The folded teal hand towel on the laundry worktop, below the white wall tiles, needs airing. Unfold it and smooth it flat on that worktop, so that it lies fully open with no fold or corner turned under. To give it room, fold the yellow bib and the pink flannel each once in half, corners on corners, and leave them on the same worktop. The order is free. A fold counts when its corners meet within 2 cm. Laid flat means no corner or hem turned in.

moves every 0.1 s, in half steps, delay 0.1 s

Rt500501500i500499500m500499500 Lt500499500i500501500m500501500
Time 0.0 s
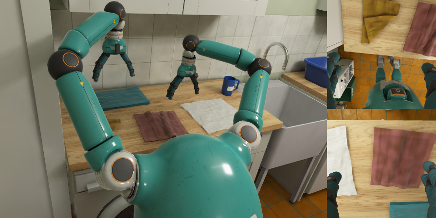C529 R538634528500600500411500454126t500425646i512574647m488574647e610589510 L465603494500600501589500546126t500575645i512426647m488426647e441572428

R497500503500492500500t500509500i500491500m500491500 L507502501500492500500t500491500i500509500m500509500
R493500507500478500500t500512500i500488500m500488500 L517508502500478500500t500488500i500512500m500512500
R488500513500460500500t500511500i500489500m500489500 L528514505499462499500t500489500i500511500m500511500
R483502517500446500500t500508499i500490499m500490499 L537518508499448499500t500491500i500511500m500511500
R479502519500440500500t500507500i500489500m500489500 L543522510499440499500t500493500i500511500m500511500
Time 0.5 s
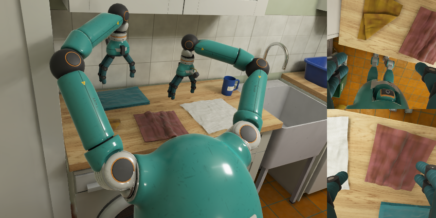C529 R537633530500600500420500440109t500436646i512562647m488562647e608589511 L468604494500600500580499560110t500564646i512437647m488437647e443572429

R478504520500438500500t500506500i500489500m500489500 L546524510499436499500t500494500i500511500m500511500
R479504522500436500500t500506500i500488500m500488500 L546524510499436499500t500494500i500511500m500511500e515502517
R481504520500436500500t500507500i500489500m500489500 L544526509499436499500t500494500i500511500m500511500e508510521
R479504519500438500500t500507500i500489500m500489500e476504508 L544528509499436499500t500493500i500511500m500511500e508508521
R478506520500438500500t500508500i500488500m500488500e476504508 L544528509499438499500t500492500i500511500m500511500e510508521
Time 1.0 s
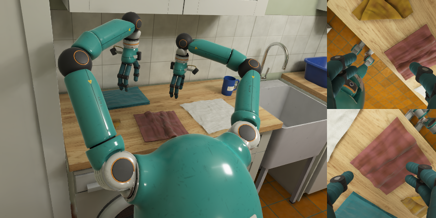C529 R531635536500600499471499404081t500447646i512545647m488545647e601592515 L481612497502600499529500596082t500554646i512454647m488454647e447572432

R479506522500436500500t500509500i500489500m500489500 L547528509500438500500t500491500i500511500m500511500e512506520
R481508520500436500500t500509500i500495500m500495500 L546532510499436499500t500491500i500505500m500505500e509512522
R479506519500436500500t500509500i500496500m500496500 L546530510499436499500t500491500i500505500m500505500e508514524
R479508519500436500500t500509500 L544532509499436499500t500491500e512512522
R478506520500436500500t500503499i500496499m500496499 L544532509500436497500t500500499e510512521
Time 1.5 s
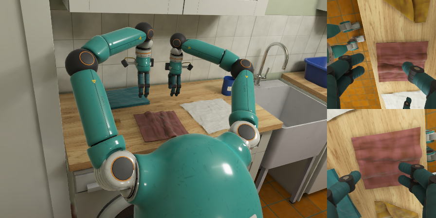C529 R525636541501600499529498404058t500459646i512535647m488535647e594594517 L494620499503600500472501596059t500541646i512465647m488465647e450574438

R481510520500436500500t500514497i500487497m500487497 L545534507501436499500t500491498i500510498m500510498e509514522
R479512522500436500500t500502500i500498500m500498500 L544534509501438499500t500496500i500501500m500501500e510516524
R479512522500438500500t500513498i500493499m500493499 L544536509501438499500t500490499i500506499m500506499e513512521
R479516519500438500500t500498501i500506501m500506501 L544538509501436499500t500499501i500496501m500496501e515514522
R479516519501436501500i500505501m500505501 L545538507501436499500i500497500m500497500e520508519
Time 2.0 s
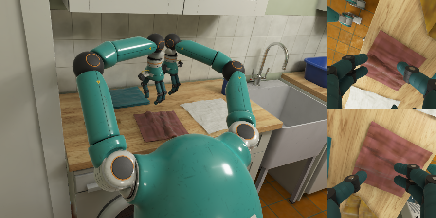C529 R520639547502600499577498436040t500470644i512527646m488527646e587598519 L505629502504600503424501564044t500532645i512471646m488471646e453578444

R479520519500436500500 L545542507501436499500e529500513
R479520522501436499500 L547542509501436499500e533496512
R481522520501436499500 L546544510501436499500e527510521
R479522519500436500500 L544544509503438497500
R479524519500440500500 L543544507503440497500
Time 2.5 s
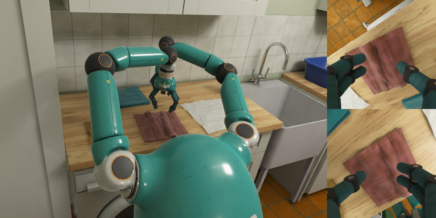C529 R514645552502600500599498490049t500467645i512532647m488532647e580602521 L518640504503600506401502511049t500534646i512467646m488467646e461579449

R481522517500446500500 L540538508501444499500
R486516514500454500500 L533532506501454499500
R489514512500466500500 L526524505501466499500
R493508507501480501500 L514516502501480499500
R496504502501490501500 L506508500500492500500
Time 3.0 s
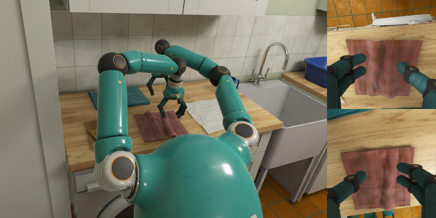C529 R510650556502600500595498531049t500466645i512532647m488532647e574606522 L527649506501600508405503470049t500534646i512467646m488467646e470579452

R500500500 L500500500
hold
hold
R500516497500502500500 L500516503
R501540493 L499540507
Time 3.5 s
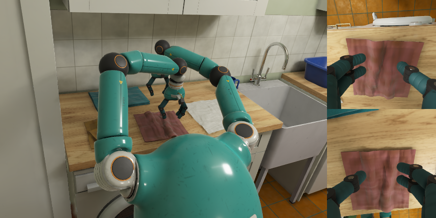C529 R510650556502600501594498534049t500466645i512532647m488532647e574606522 L527650506501600508405503468049t500534646i512467646m488467646e471579452

R504566493499502499500 L496564510
R504584493499504499500 L495582514
R503582491 L496582513
R501570493500502500500 L496570507
R501552496 L499552504
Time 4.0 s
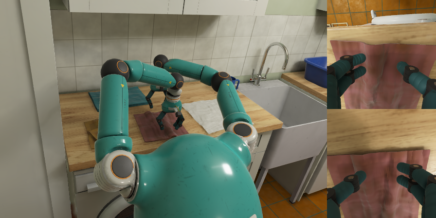C529 R511668554503600500595497532049t500466645i512532647m488532647e578614525 L526668509501600508405503468049t500534646i512467646m488467646e471586458

R501542499 L499542501
R500528500 L501526501
L500512500
hold
hold
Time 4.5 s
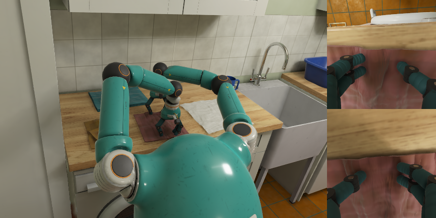C529 R511676553503600500595497531049t500466645i512532647m488532647e579618526 L526676509501600508405503468049t500534646i512467646m488467646e472590461

hold
R500502500 L500502500
R500504500 L500504500
R500508500 L500506500
R500508500 L500508500
R500508500 L500508503
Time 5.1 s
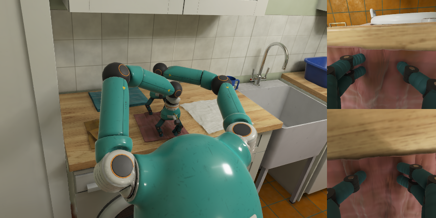C529 R511677553502600500595498531049t500466645i512532647m488532647e579618526 L526676509501600508405503468049t500534646i512467646m488467646e472590461

R500506500 L500508503
R500506500 L500506500
hold
hold
hold
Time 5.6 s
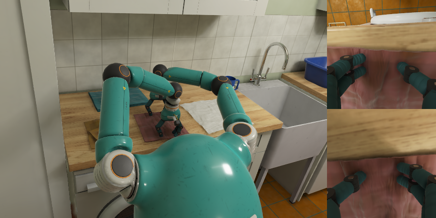C529 R511679553502600500595497531049t500467645i512532647m488532647e579619526 L526677509501600508405503468049t500534646i512467646m488467646e472591461

R500502500i500501500 Lt500501499
R500504500 L500506500
R501506501t500499501 Li500499501
hold
R501506501 L500506500t500500501
Rm500501500
R500508500t500498500
hold
Ri500501500 L500508500
hold
Rt500499500i500500499m500500499 Li500500501m500501500
R501506501t500504500i500495500m500495500 L501508501t500495500i500505500m500505500
R506506503t500505500 L504508501
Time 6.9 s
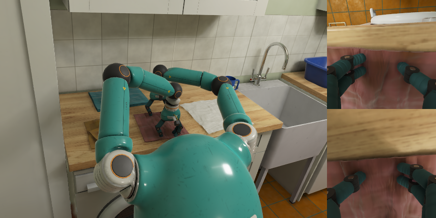C529 R511679553502600501595498531049t500467645i512533646m488533646e580619526 L526678509501600508405503468049t500534645i512468647m488467646e472591461

R509506503 L506508503i500506500m500505500
R509506503t500505500i500496500m500495500 L506508503t500495500i500505500m500505500
R509508503t500505500i500495500m500495500 L506508503t500495500i500505500m500505500
R509508503t500505500m500495500 L506508503i500505500m500505500
R509508503t500505500i500496500m500495500 L506508503t500495500i500505500m500505500
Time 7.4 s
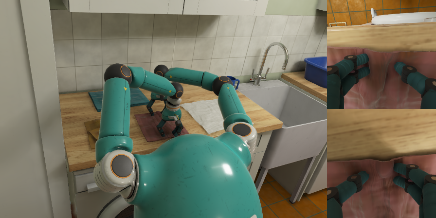C529 R512679554502600501595498531036t500472645i512526646m488526646e581619526 L527678510501600508405503468038t500529645i512473647m488475646e473591462

R507508504t500505500i500496500m500495500 L507508504i500505500m500505500
R507508504t500505500i500496500m500495500 L507508504t500495500i500505500m500505500
R509508503t500505500i500496500m500495500 L506508503i500505500m500505500
R510508504t500505500i500496500m500495500 L506508503t500496500i500504500m500505500
R510508504t500505500i500496501m500495500 L507508504t500496500i500504500m500505500
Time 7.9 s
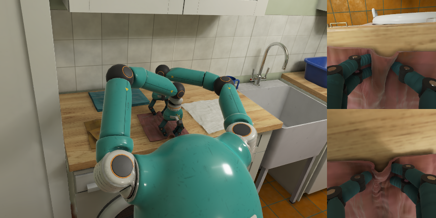C529 R514679554502600501595498531025t500478645i512520646m488519646e582619526 L529678511501600508405503468026t500524645i512480646m488481646e475592462

R509508503t500505500i500497501m500496500 L507508504t500496500i500504500m500505500
R509508503t500505500i500497501m500496500 L507508504t500496500i500504500m500505500
R510508504t500505500i500496500m500496500 L507508504t500496500i500503501m500505500
R510508504t500505500i500496500m500496500 L507508504t500496500i500503501m500505500
R509508503t500506500i500496501m500496501 L507508504t500496500i500503501m500505500
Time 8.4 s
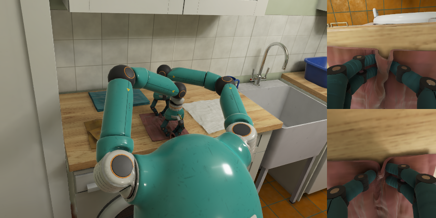C529 R516679555502600501595498531013t500483646i512513646m488514646e584619526 L530678511501600508405503468015t500520645i512486646m488488647e476593463

R507508504t500505500i500496501m500496501 L506508503t500496500i500503501m500505500
R506508503t500506499i500496500m500496500 Lt500496500i500503501m500505500
Rt500506499i500495500m500495500 Lt500496501i500503501m500505500
Rt500502499i500495500m500494500 L501508501t500496501i500504501m500506500
Rt500501499i500495500 Lt500495500i500504500m500506499
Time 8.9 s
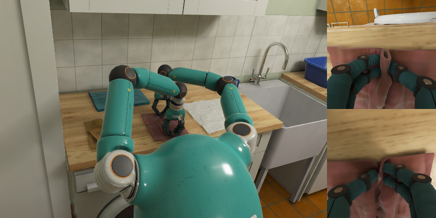C529 R517679555502600501595498531006t500486646i512509647m488510647e585619526 L531678512501600508405503468006t500516646i512491646m488493647e477593463

Ri500494499m500499499 Lt500499499i500505500m500506499
Ri500493499 L500510500499500499500i500506500
R500504500 L500504500
R500496500t500504499i500497499m500496499 L499496501i500503500
R500486500t500509497i500495497m500492498 L497486500t500494498i500503498m500505498
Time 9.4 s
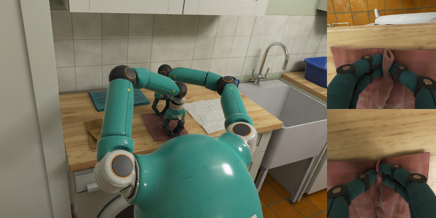C529 R517679555502600501595498531006t500484646i512505647m488509647e585619526 L531677512502600508405504468004t500517646i512496647m488496648e477593463

R500476500t500513495i500492495m500489496 L500476500t500490496i500506496m500508496
R500470500m500489496 L501470499t500486495i500508495m500510495
R500470500i500492496 L500472500
R499482501 L499482501
L500494500
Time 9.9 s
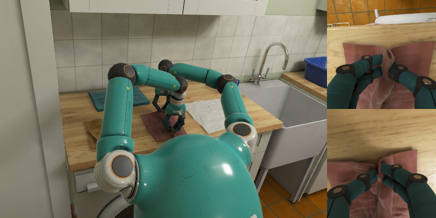C529 R517672555502600501595497531003t500485646i512504646m488508647e585616526 L531671512501600508405504468002t500516645i512496646m488497647e476590461

hold
hold
R506492503501500499500 L506492503506500494500
R510482504503498494500 L510484504511498486500
R516474507503498491500 L516476507516498477500
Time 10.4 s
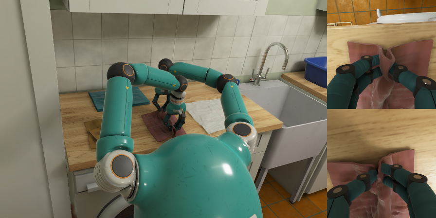C529 R517671555503600501595497531003t500485646i512504646m488508647e584616526 L532670512503600509405506468002t500516645i512496646m488497647e475590461

R519468507503498491500 L520470508521498473500
R524466509504496490500 L524466509523498470500
R527466512504496490500t500512495 L529466511523498470500
R530466515504496490500 L531468513522500468500e477482481
R533468515503496489500 L536470518520500467500e495474479
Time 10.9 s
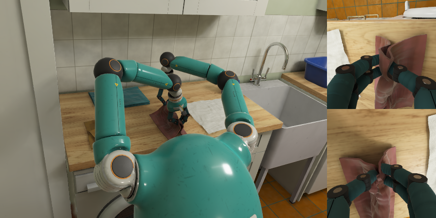C529 R524662558512599504593487534003t500486646i512504646m488508647e585611525 L539661515529591529412537471002t500515645i512496646m488496647e466585456

R539468517504496487500 L540470519519498468500t500489496e509470479
R543470519505498489500 L546472519519498468500e517476485
R549468522505496489500 L551474521519500466500e521484492
R553470523504496490500e522476491 L556474526518500464500e525492499
R557474527504496490500e525472488 L561476528516500466500e531502508
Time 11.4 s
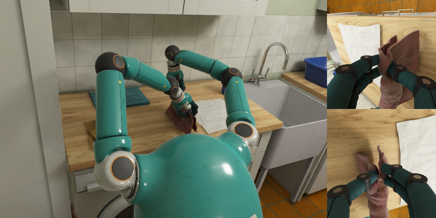C529 R534654562521597509590477536003t500486646i512504646m488509648e588607523 L550653520552574543426564479001t500514645i512495646m488496648e468579452

R560474527504496490500e527476489 L564478528516500466500
R557480524504496490500 L561482528515500467500
R550484523504498490500 L554486527513500471500e522526524
R540494519504498493500 L544496520511500477500e515532525
R527504512503496494500 L530506515507500484500e508530521
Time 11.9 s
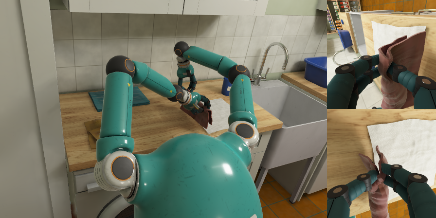C529 R550648570530595513587468538003t500486645i512504646m488509648e594602521 L568647528571548551450586489001t500514645i512495646m488496648e476582456

R501520499 L504520501501498496500e500516511
R473534488499500501500 L476534488495498509500
R449544479497500506500 L450540477491498519500
R439550472497500509500 L440546470486498526500
R437550470496500510500 L440546470484496531500
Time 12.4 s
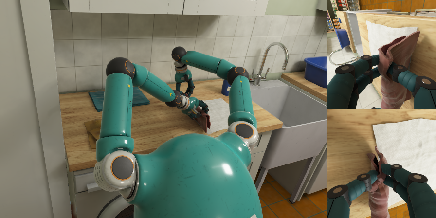C529 R545655567529595513586469540003t500486645i512504646m488509648e594605522 L563655526568553551446583486001t500514645i512495646m488496648e476584457

R443544473496500510500 L444542474481496534500
R449544476496500510500 L450540477482496536500
R451544478496500510500 L454540478484496534500
R457548481495500509500 L460544478484496531500
R463548484495500509500 L464548482485498527500e545492493
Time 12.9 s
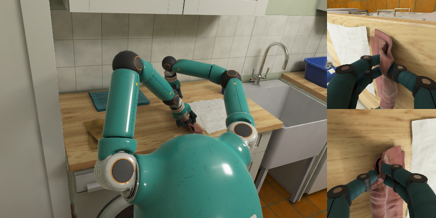C529 R531668561520597510589478540003t500486646i512504646m488509648e588610524 L549667519546577543425560473001t500515645i512496646m488496647e482576451

R473546488497500509500 L474544489491498521500e541500498
R481536491e494510503 L484534493493498516500i500508497m500510495e530504501
R489520495499500501500t500504497i500501498m500498497 L491518495t500496498i500499499m500501498e514502500
R491500497t500490499i500517500m500513499 L494498497t500509500i500483501m500484500
R494498497t500481500i500526500m500523499 L493492496t500518500i500475501m500473500
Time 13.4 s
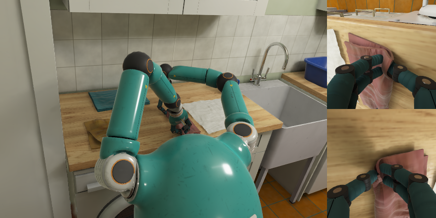C529 R525676558516598507590482541004t500486645i512506646m488509647e585614525 L543676517534586538418547468003t500515645i512494646m488495647e490576450

R496498499t500479501i500527501m500525500 L494492497t500520500i500473500m500473499
R496496499t500486500i500517500m500517500 L496492499t500513500i500482500m500481500
R494496497t500494500i500508500m500507500 L494492497
R494496497t500499500 L494492497i500497500
R496494499 L494492497m500499500
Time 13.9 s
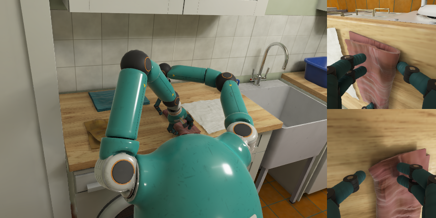C529 R523676557516598507590482541050t500465645i512532646m488533647e583614525 L542673516534586538418547468049t500534645i512467647m488468647e489574449

R499484499 L499482499
R501472499 L501470501
R507456501 L507456504e487488488
R513446507 L514446505e481490491
R523448511 L523448511e490494496
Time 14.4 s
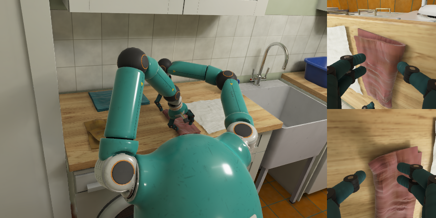C529 R524668557516598507590482541050t500466646i512533646m488533647e583611525 L542666516534586538418547468050t500534645i512467647m488467647e486572446

R529456513 L527458515e503500500
R521476509 L520476511e506502503
hold
hold
hold
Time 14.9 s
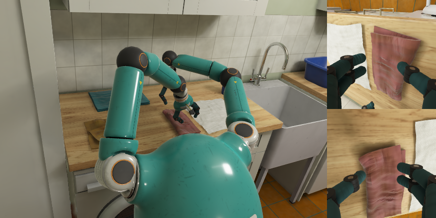C529 R528661560516598507590483541050t500466646i512533646m488533647e587607523 L547658518534586538418547468050t500534645i512467647m488467647e486571446

R511500505494496506500t500504500i500496500m500496500 L513502507497500503500t500496500i500504500m500505500
R526502511488494510500t500505500i500495500m500495500 L526502514494500506500t500497500i500502500m500503500
R537508516481492515500t500505500m500495500 L537510519492500509500t500493499i500505499m500505499
R537514516476488519500t500505500i500495500m500495500 L542516523490498510500t500499500i500501500m500502500
R536518515475488520500t500503500i500498500m500498500 L542522523490498510500t500495499i500505499m500505499
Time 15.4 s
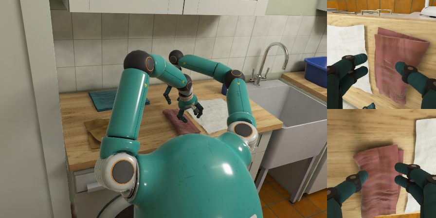C529 R533661561509600500589492545042t500470646i512529646m488529647e591609524 L551659521531589535416542466044t500531645i512470647m488470647e491574449

R531522513475488520500t500506498i500495499m500495499 L539526520490498510500t500500501i500501500m500501500
R524528512476488519500t500502500i500499500m500499500 L534530519490498510500t500496500i500503500m500502500
R519530509478490517500t500505499i500496499m500496499 L530532518490498510500t500501500i500500501m500499500
R514528508482492513500t500501500i500499500m500499500 L523530514493500507500t500501500
R509522505488494510500t500499500i500500501m500500501 L517526508494500506500i500499500
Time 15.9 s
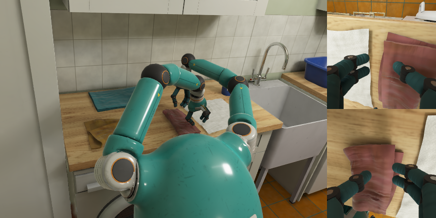C529 R540669564491597476582521554031t500476645i512524646m488524646e598617525 L561667526520595526413529461037t500528645i512473647m488473646e504586456

R504522501493496504500i500501501m500501501 L511524505
R503526500t500498501 L510526504
R501528501 L507526504
R501526501 L506526503
R500516500 L503516503
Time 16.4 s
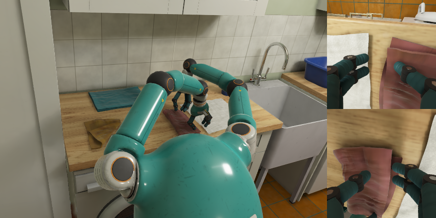C529 R541675565489595471580526555034t500474646i512525647m488525647e598621526 L564674527518595524412527460039t500529645i512472646m488473646e509593459

hold
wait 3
R500502500 L501504501
R500504500
R500506500
R499504499
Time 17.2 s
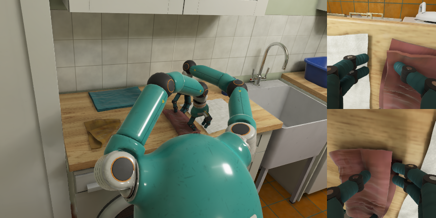C529 R541677564489595471580526555034t500474646i512525647m488525647e598622526 L565675528518595524412527460039t500529645i512472646m488473646e510595459

R499504499 Lt500501500
Lt500501501
R500504500
hold
Ri500501500
Lt500502500
L501504499
R500504500
Ri500502501 L503504494
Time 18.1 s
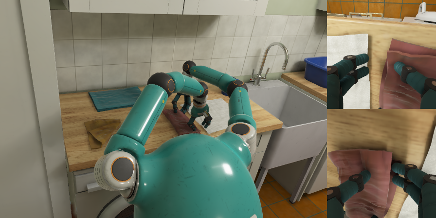C529 R541677564489595472580525555033t500474646i512524646m488525647e598622526 L565675528518595524412527460039t500529645i512472646m488473646e510595459

L503504489
L504504484t500502501
L505504483
L505504486
Ri500503502 L504504487
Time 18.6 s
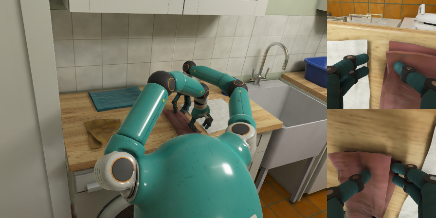C529 R541677564489595472580525555033t500474646i512524646m488525647e598622526 L565675525518595525412527460039t500528645i512472646m488473646e510592458

L504504490
Lt500503501
L501504496
Ri500504501
hold
L501504496
L503504494
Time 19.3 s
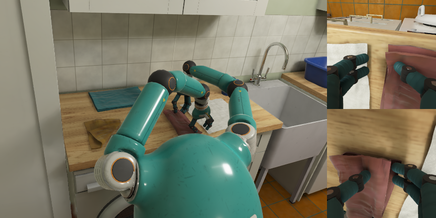C529 R541677564489595472580525555033t500474646i512524647m488525647e598622526 L566675524518595525412527460039t500529646i512472646m488473646e510591457

L504504493t500503500
Ri500504501 L504504493
L503502494
Ri500505501 L501496496
R499502501 L500486497
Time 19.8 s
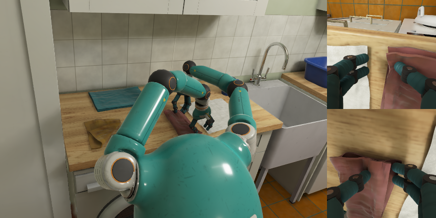C529 R541677564489595472580525555033t500474646i512524646m488525647e598622526 L566675523518595524412527460040t500529645i512472646m488473646e511591456

R499496501 L500474500
R500484500 L500466500
R500470500 L500460500t500499500
R500460500i500499500 L499464501t500498500
R500460500i500497500 L499472501
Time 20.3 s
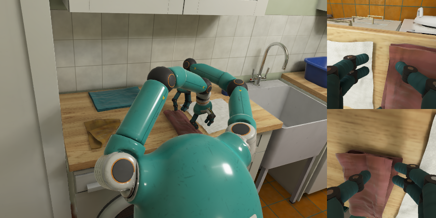C529 R541673564489595471580525555036t500474646i512529647m488525647e598621526 L566667522519595524412527460041t500531646i512472646m488473646e510588455

R500472500i500497499 L500484500
R500488500
hold
Ri500499500
hold
R500502500504502498500t500505500i500495500m500494500
